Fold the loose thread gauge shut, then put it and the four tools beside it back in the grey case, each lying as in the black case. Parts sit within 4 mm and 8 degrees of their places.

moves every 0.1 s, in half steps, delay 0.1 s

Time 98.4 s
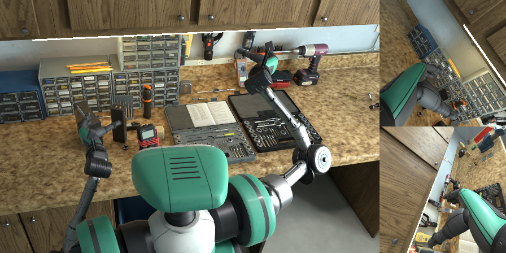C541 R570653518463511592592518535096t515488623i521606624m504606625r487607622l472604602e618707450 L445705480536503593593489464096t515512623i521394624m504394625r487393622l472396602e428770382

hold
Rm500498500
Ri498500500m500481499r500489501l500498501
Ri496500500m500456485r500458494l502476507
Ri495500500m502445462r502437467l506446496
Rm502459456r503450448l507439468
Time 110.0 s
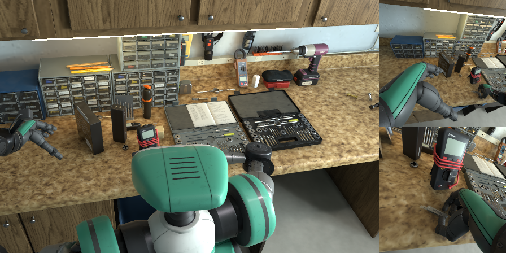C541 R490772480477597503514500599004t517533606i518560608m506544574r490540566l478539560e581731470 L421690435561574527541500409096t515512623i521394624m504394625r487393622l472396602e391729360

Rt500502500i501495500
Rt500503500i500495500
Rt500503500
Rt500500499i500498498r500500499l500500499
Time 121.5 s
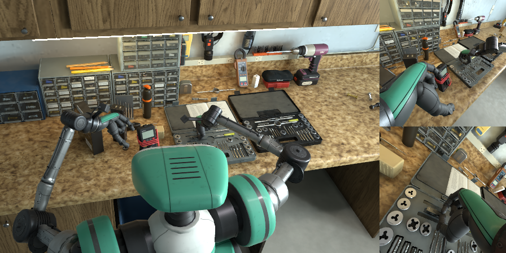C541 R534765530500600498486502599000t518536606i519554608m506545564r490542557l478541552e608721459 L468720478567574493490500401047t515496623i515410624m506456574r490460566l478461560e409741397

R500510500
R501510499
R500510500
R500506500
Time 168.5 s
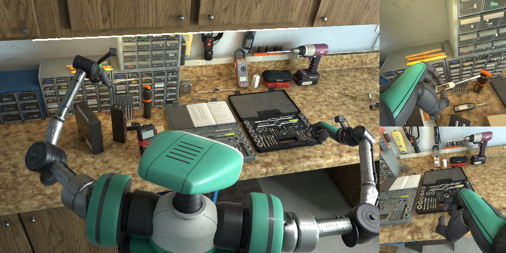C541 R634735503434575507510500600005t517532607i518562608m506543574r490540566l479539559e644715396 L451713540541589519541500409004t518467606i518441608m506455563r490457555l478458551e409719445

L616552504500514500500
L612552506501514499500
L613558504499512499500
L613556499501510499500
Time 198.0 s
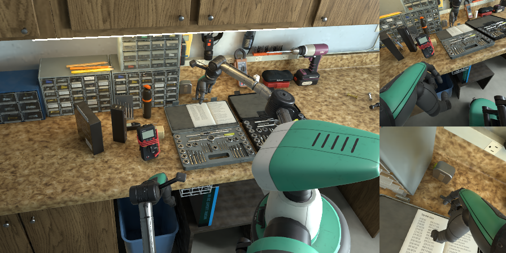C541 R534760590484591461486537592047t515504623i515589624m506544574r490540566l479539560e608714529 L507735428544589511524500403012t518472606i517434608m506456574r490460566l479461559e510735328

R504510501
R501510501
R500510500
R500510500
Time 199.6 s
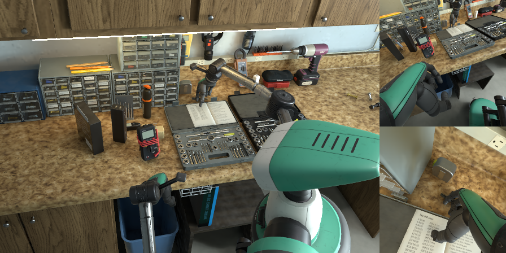C541 R534763591484591461486537592047t515504623i515590624m506544574r490540566l479539560e608715529 L507735428544589511524500403012t518472606i517434608m506456574r490460566l479461559e510735328

R508498511
R511498514
R513498516
R513500516
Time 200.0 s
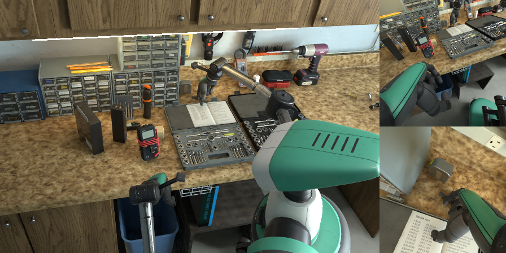C541 R536763593484591461486537592047t515504623i515590624m506544574r490540566l479539560e608715529 L507735428544589511524500403012t518472606i517434608m506456574r490460566l479461559e510735328

R511500517
R511500517
R511498517
R513498516
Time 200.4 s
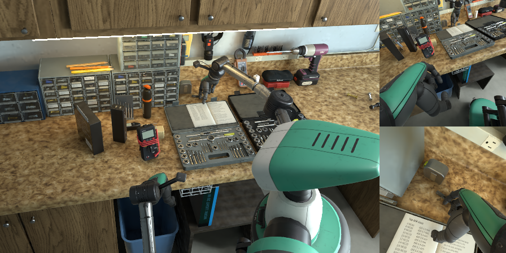C541 R538763597484591461485537592047t515504623i515590624m506544574r490540566l479539560e606715529 L507735428544589511524500403012t518472606i517434608m506456574r490460566l479461559e510735328

R513500516
R513500516
R511498517
R511498517
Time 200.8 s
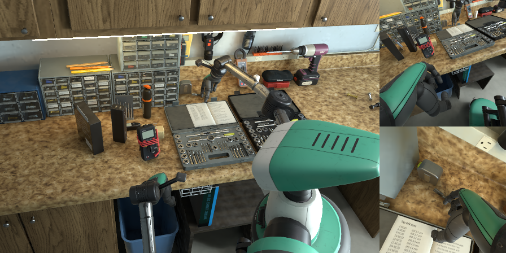C541 R541763600484591461486537592047t515504623i515590624m506544574r490540566l479539560e604716529 L507735428544589511524500403012t518472606i517434608m506456574r490460566l479461559e510735328

R510498513
R508496509
R503484503
R500474500
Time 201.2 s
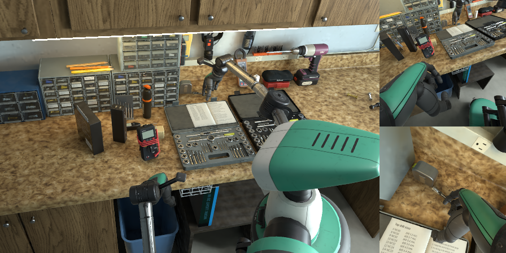C541 R542762602484591461486537592047t515504623i515590624m506544574r490540566l479539560e602715529 L507735428544589511524500403012t518472606i517434608m506456574r490460566l479461559e510735328

R499472499
R499474499
hold
R500492500
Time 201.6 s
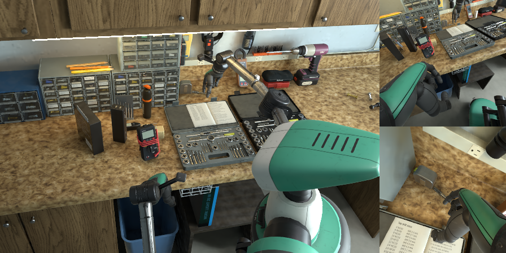C541 R542757602484591461486537592047t515504623i515590624m506544574r490540566l479539560e602714529 L507735428544589511524500403012t518472606i517434608m506456574r490460566l479461559e510735328

hold
hold
hold
R499500504504504504500t500503496i500494492
R497500514508508509500t501508489i501489483
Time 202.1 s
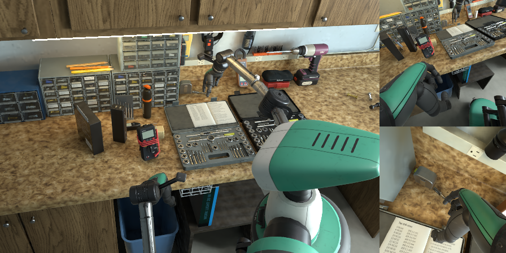C541 R542757602483591462486536592045t515505622i515587623m506544574r490540566l479539560e603714529 L507735428544589511524500403012t518472606i517434608m506456574r490460566l479461559e510735328

R492504532524518519500t501511485i501489485
R485512548536528529500t501511487i501491491
R477532553542532532500t501511493i501490498
R472546552539530529500t501509498i501495500
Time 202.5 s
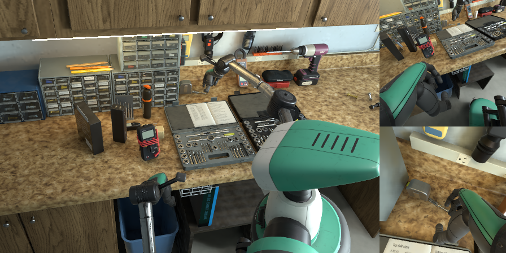C541 R538759611464592486498514599024t516519607i517573607m506544574r490540566l479539560e612714529 L508735428544589511524500403012t518472606i517434608m506456574r490460566l479461559e510735328

R475544538528522520500t500504499i500495500
R483530522518512513500t500501500i500496500
hold
R499504501t500502500
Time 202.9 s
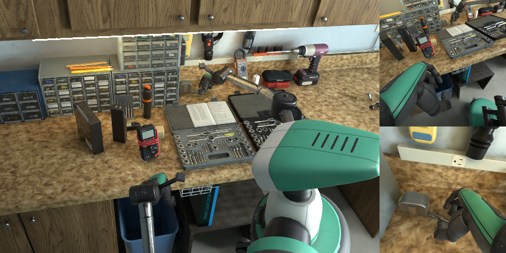C541 R534766617454589503507501600017t517523607i517567608m506544574r490540566l479539560e612716528 L507735428544589511524500403012t518472606i517434608m506456574r490460566l479461559e510735328

Rt500504500
Rt500502499i500498499l500500499
Rt500501500i500501500l501500500
R499502499i500499500
R499506499501502499500t501501500i500501500
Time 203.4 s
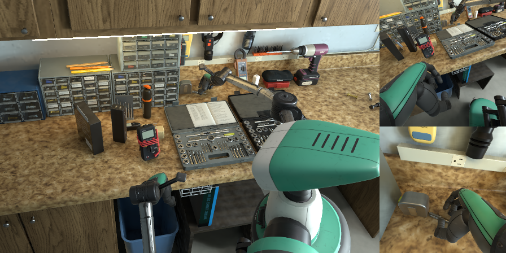C541 R534766617454589503507500600014t517526606i517566607m506544574r490540566l479539559e612716528 L507735428544589511524500403012t518472606i517434608m506456574r490460566l479461559e510735328

R499508499
R499510499501504499500
R499510499
R500512497
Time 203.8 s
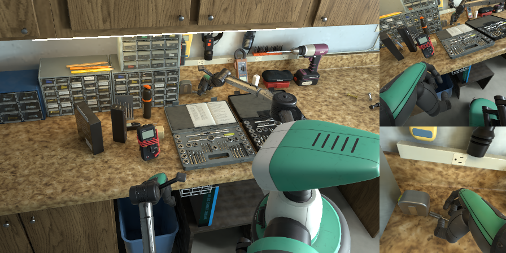C541 R534768617455589504509500600013t518527606i517567607m506544574r490540566l479539560e612717528 L507735428544589511524500403012t518472606i517434608m506456574r490460566l479461559e510735328

R501510499
R501510501
R500510500
R500510500
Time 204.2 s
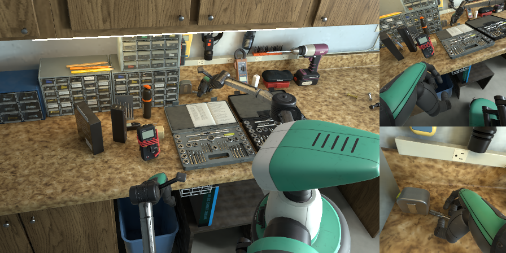C541 R534770617455589504509500600013t518527606i517567607m506544574r490540566l479539560e611718528 L507735428544589511524500403012t518472606i517434608m506456574r490460566l479461559e510735328

R500510500
R500510500
R500498500
R500498500t499500501i500500501
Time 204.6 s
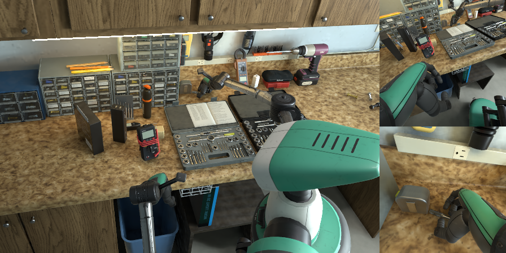C541 R534771617455589505509499600013t518527606i518567607m506544574r490540565l479539560e611718528 L507735427544589511524500403012t518472606i517434608m506456574r490460566l479461559e510735328

Rr499500501
hold
hold
hold
Rt500503500i500496500
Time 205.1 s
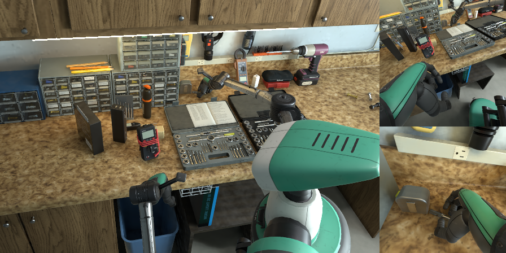C541 R534771617455589505509500600013t517527607i517567608m506544574r490540566l479539560e611718528 L507735428544589511524500403012t518472606i517434608m506456574r490460566l479461559e510735328

Rt500505500i500495500
R500502500i500495500
Ri501495500
Ri501495500
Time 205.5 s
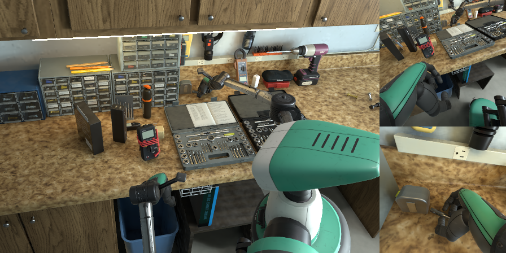C541 R534771617455589505509499600005t518532607i518560608m506544574r490540566l479539560e611718528 L507735428544589511524500403012t518472606i517434608m506456574r490460566l479461559e510735328

Rt500502500i501495500
Rt500503500i501495500
Rt500499500i500499500
Rt500501499i500498498r501500499l500500499
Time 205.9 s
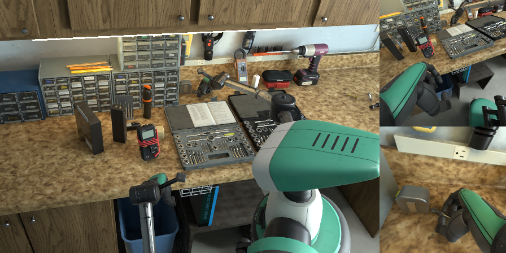C541 R534771617455589505509499600003t518533607i519557609m506544574r490540566l479539560e611718528 L507735428544589511524500403012t518472606i517434608m506456574r490460566l479461559e510735328

R500500500t500504497i500496496m500500497r501500497l500500497
Rt500506497i501494497r500500497
Rt500504498i501496498m500500497r500500497l501500497
Rt500502499i501497499m500500497r500500497l501500498
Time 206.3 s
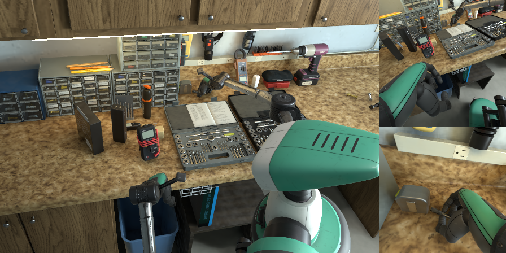C541 R534771617455589504509500600001t518534606i519557607m506544571r490540563l479539557e611718528 L507735428544589511524500403012t518472606i517434608m506456574r490460566l479461559e510735328

Ri500497499m500500497r500500497l500500498
Rt500501499m500500497l500501498
Rm500500497r500501498
Rl500501499
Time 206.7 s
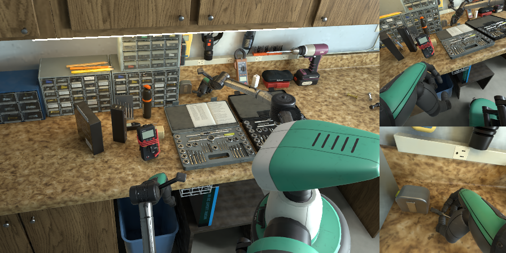C541 R534771617455589505509499600002t518534606i518557608m507544566r490541560l479540554e611718528 L507735428544589511524500403012t518472606i517434608m506456574r490460566l479461559e510735328

R500496500
R501486499
R503472497
R513452482
R527436459
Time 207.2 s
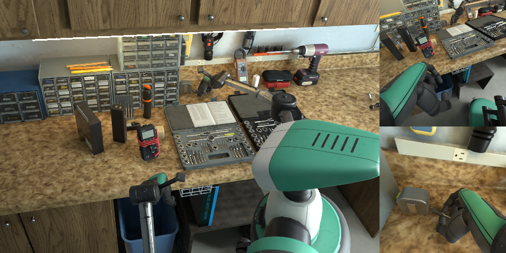C541 R534768617455589505509499600002t518534606i518557608m507544566r490541559l479541554e614715528 L507735428544589511524500403012t518472606i517434608m506456574r490460566l479461559e510735328

R535430435500502500500
R529436416499506499500t500502499i501496498r499501500
R506454400497506500500t500503499r499501499l500500499
R477472391497506500500i501495498m500501498r500501498l500501498
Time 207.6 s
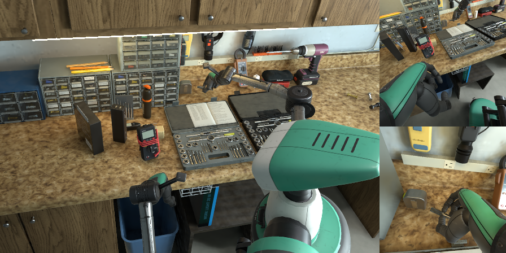C541 R540754601455589507513499599002t518534606i519557608m507544566r490542559l478541554e628702525 L508735428544589511524500403012t518472606i517434608m506456574r490460566l479461559e510735328

R453488386497506500500t500504498i501494497
R441494385497506500500t501505497m500501498r500501498
R438496382497506500500l500500499
R437498377m500500499
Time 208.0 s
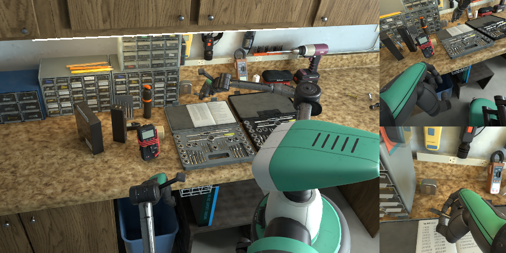C541 R531752581455589508516500599002t518534606i519556608m507545564r490542557l478542552e628702525 L507735428544589511524500403012t518472606i517434608m506456574r490460566l479461559e510735328

R442498380499502499500m500500499r500501499
R451500389
R466500416
R479500450
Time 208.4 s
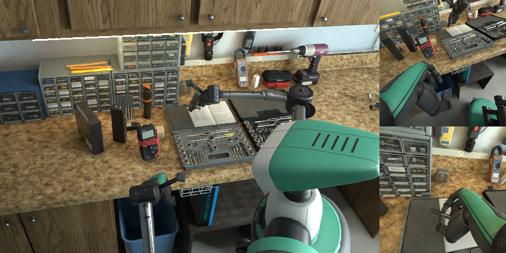C541 R520752557456589508518500598001t518534606i519556608m507545563r490543556l478541551e622708527 L507735428544589511524500403012t518472606i517434608m506456574r490460566l479461559e510735328

R492500480
R499500493t500503499i501496498
Rt499501500i500497499m500500501r500499501l501500501
Rm500499502r500499502
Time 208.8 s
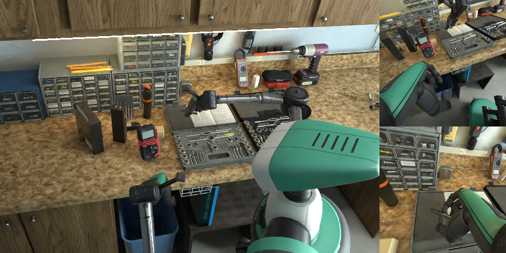C541 R519752554456589508518500598002t518534606i519556608m507545563r490543556l478541551e621709528 L507735428544589511524500403012t518472606i517434608m506456574r490460566l479461559e510735328

Rt500501499m500499503l501499502
Rr500499502 B500500499
B502503495
R500498500 B505508486
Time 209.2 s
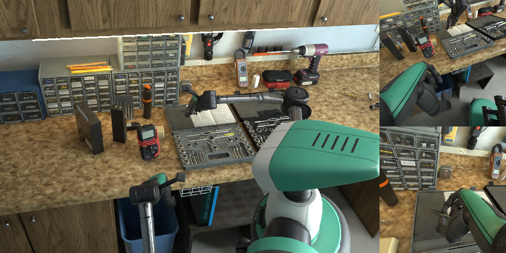C541 R519752554456589508518500598002t517534607i518556608m507544566r490542559l479540553e621709527 L507735428544589511524500403012t518472606i517434608m506456574r490460566l479461559e510735328

B508514475
B511519465
B515524456
B518528448
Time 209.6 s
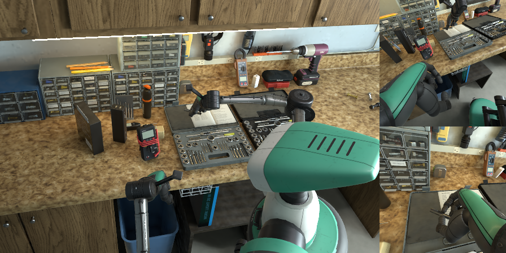C541 R527752556457589512527500596002t518534606i518556608m507544566r490542559l479540553e626709519 L504735431545589507515500401012t518472606i517434608m506456574r490460566l479461559e498735331

B521533439
B524536432
B526540425
B528542421
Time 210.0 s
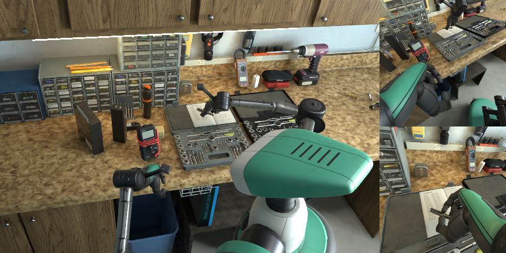C541 R542752556459589518542500591002t518534606i518556608m507544566r490542559l479540553e635709503 L499734437545589500499500400012t518472606i517434608m506456574r490460566l479461559e474735341

B530545416
B531545414
B531546412
B532546412
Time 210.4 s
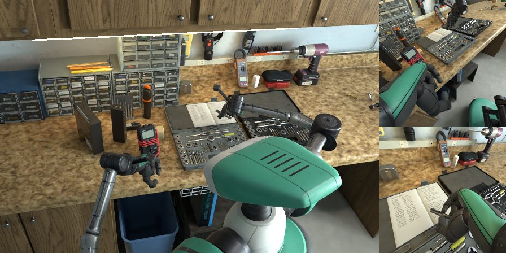C541 R563752553465589527562500579002t518534606i518556608m507544566r490542559l479540553e641709479 L494735446544589489476500403012t518472606i517434608m506456574r490460566l479461559e447735360

B532547412
B530545415
B528543418
B527541423
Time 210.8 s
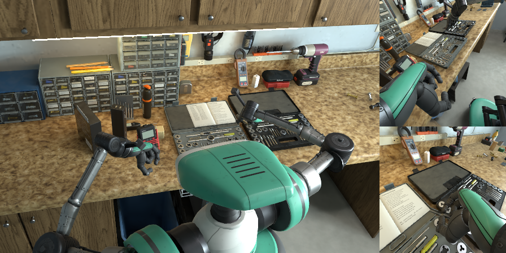C541 R585752543473589536580500559002t518534606i518556608m507544566r490542559l479540553e642709454 L490735459540589478451500413012t518472606i517434608m506456574r490460566l479461559e424735385

B525538429
B523534436
B520530443
B516527452
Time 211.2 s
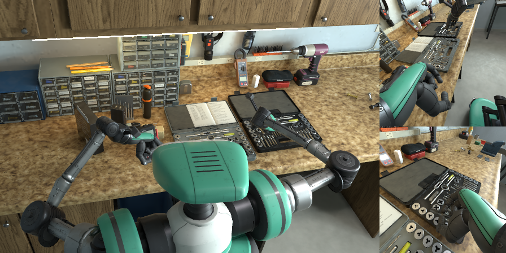C541 R598752535480589540589500545002t518534606i518556608m507544566r490542559l479540553e638709435 L490735467536589472437500422012t518472606i517434608m506456574r490460566l479461559e412735407

B513521461
B510516471
B506510481
B502505491
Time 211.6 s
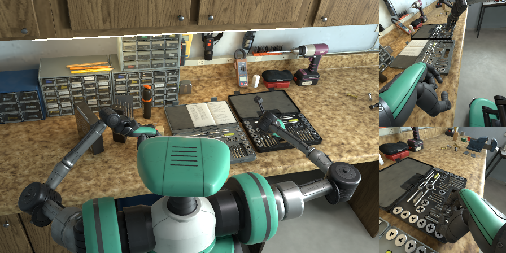C541 R605752528484589542593500536002t518534606i518556608m507544566r490542559l479540553e635709427 L491735472532589468430500429012t518472606i517434608m506456574r490460566l479461559e407735419

hold
hold
hold
hold
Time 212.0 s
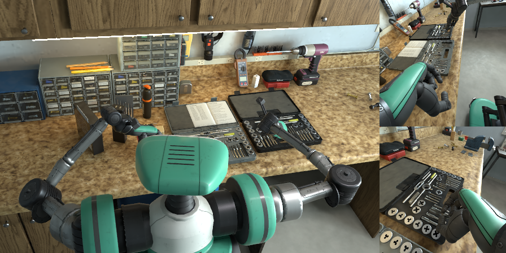C541 R606752527484589542594500535002t518534606i518556608m507544566r490542559l479540553e635709426 L491735472532589468429500430012t518472606i517434608m506456574r490460566l479461559e407735419

R493500498
R486500494
R463504485
R438512477
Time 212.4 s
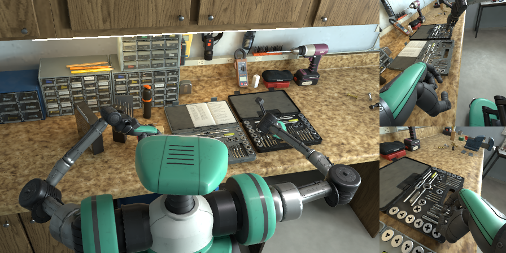C541 R604752527484589542594500535002t518534606i518556608m507544566r490542559l479540553e635709427 L491735473532589468429500430012t518472606i517434608m506456574r490460566l479461559e407735419

R420524472
R416534471500502500500
R420540472
R428540475
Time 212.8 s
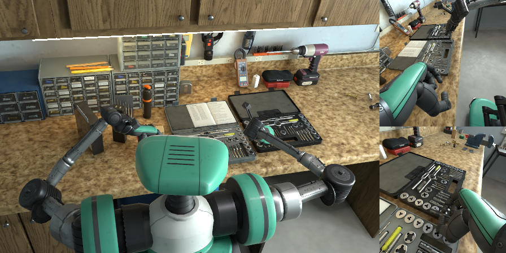C541 R588758521484589542594500534002t518534606i518556608m507544566r490542559l479540553e632716433 L491735473532589468429500430012t518472606i517434608m506456574r490460566l479461559e407735419

R451530481
R473516490
hold
R497500500
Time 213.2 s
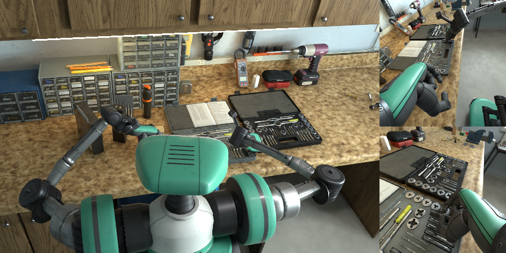C541 R579763518484589542594500534002t518534606i518556608m507544566r490542559l479540553e629721437 L491735473532589468429500430012t518472606i517434608m506456574r490460566l479461559e407735419

hold
hold
R503500500499502499500
R504502499497504497500
R504506499497506497500
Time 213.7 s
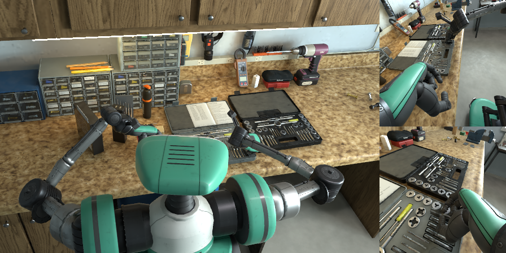C541 R580763518486590541594500533002t518534606i518556608m507544566r490542559l479540553e629721437 L491735473532589468429500430012t518472606i517434608m506456574r490460566l479461559e407735419

R503508500
R500510500
R500510500
R500512500
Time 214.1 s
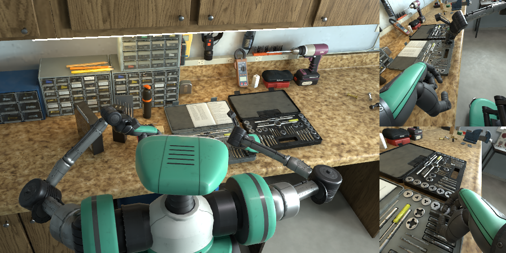C541 R580765518487590541595499531002t518534606i518556608m507544566r490542559l479540553e628722438 L491735473532589468429500430012t518472606i517434608m506456574r490460566l479461559e407735419

R500510500
R500498500t500502498m500500501l500500501
hold
R500498500l500501500
